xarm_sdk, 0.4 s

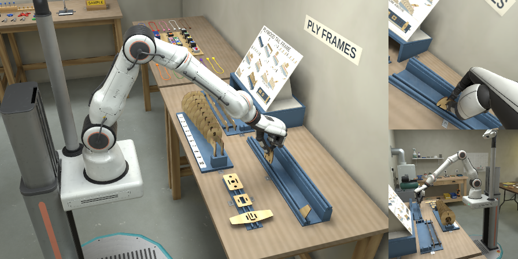R 713 -48 113, 10 -2 -100, 100 1 10, 0, tips 22 56 176, 24 75 178, 9 64 89, -14 61 80, -31 59 72. Base. Camera 101 -1164 1051, 21 80 -56, 97 -26 0
arm.set_servo_cartesian([713.3, -47.7, 113.0, 174.4, 1.0, 90.3])
arm.set_gripper_position(0)
arm.move_thumb(21.6, 55.8, 175.9)
arm.move_index(24.1, 75.3, 178.3)
arm.move_middle(8.9, 64.1, 88.8)
arm.move_ring(-14.1, 61.2, 79.6)
arm.move_little(-31.1, 59.4, 72.2)
base.move(0.0, 0.0, 0.0)

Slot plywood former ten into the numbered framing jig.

arm.set_servo_cartesian([686.2, -33.4, 136.5, 174.3, 0.9, 102.4])
arm.move_thumb(22.6, 69.3, 171.2)
arm.move_index(26.1, 60.9, 172.9)
arm.move_middle(8.9, 64.1, 88.6)
arm.move_ring(-14.3, 61.6, 79.4)
arm.move_little(-30.5, 59.4, 72.2)
base.move(0.0, 0.1, 0.0)
